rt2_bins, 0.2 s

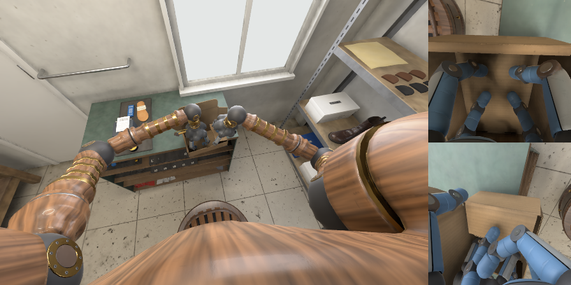R 582 -162 95, 37 13 -92, -76 62 -21, 141, tips 0 -82 179, -26 0 113, 2 79 182, -13 1 178. L 589 -20 22, 2 0 -100, 61 79 1, 53, tips 0 36 178, 40 -2 179, 0 -37 179, -36 -2 178. Base. Camera 97 -16 841, 49 -11 -87, -22 -98 0

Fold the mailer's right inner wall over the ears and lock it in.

0 130 129 120 122 156 127 48 128 128 128 128 128 128 118 125 128 134 127 127 128 128 128 128 128 128 177 128 129 128 127 128 127 128 128 128 127 129 128 128 128 128
